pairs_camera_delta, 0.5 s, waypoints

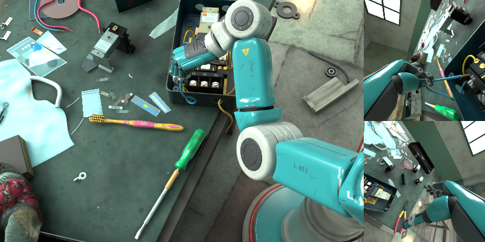R 100 -330 546, 6 41 91, -87 -43 25, 63, tips 10 -8 81, 14 69 82, 3 70 83, -8 70 80, -19 69 68. L -1 -77 713, -19 64 74, 98 7 19, 0, tips 8 -27 83, 15 -32 83, 5 -34 85, -6 -27 41, -14 -26 37. Camera 719, -6 -41 -91

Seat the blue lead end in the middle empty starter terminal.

R: position x=+0 y=+0 z=+0 rotation rx=+0.0 ry=+0.0 rz=+0.0 | L: position x=+35 y=+13 z=-15 rotation rx=-19.9 ry=+2.6 rz=+3.9 thumb thumb_x=+2 thumb_y=-10 thumb_z=-2 index index_x=-1 index_y=+2 index_z=-1 middle middle_x=-2 middle_y=+7 middle_z=-4 ring ring_x=+0 ring_y=+0 ring_z=+0 little little_x=+0 little_y=+0 little_z=+0
